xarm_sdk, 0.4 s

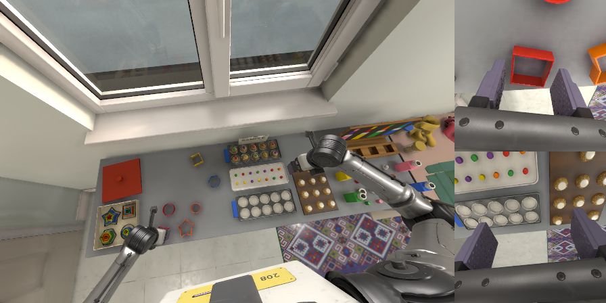R 320 -340 236, 0 0 -100, 0 -100 0, 94. L 189 305 38, 0 0 -100, -32 -95 0, 58. Head -12 69. Camera 215 -11 840, 36 -7 -93, -20 -98 0
right.set_servo_cartesian([319.8, -339.7, 235.7, 180.0, 0.0, 0.0])
right.set_gripper_position(850)
left.set_servo_cartesian([189.4, 304.7, 38.4, 179.8, 0.2, -18.7])
left.set_gripper_position(527)
head.move(-11.6, 68.8)

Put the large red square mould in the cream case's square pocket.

right.set_servo_cartesian([319.8, -339.9, 235.8, 179.9, 0.0, 0.0])
left.set_servo_cartesian([189.5, 304.4, 20.6, 180.3, 0.2, -18.7])
left.set_gripper_position(409)
head.move(-11.7, 68.7)
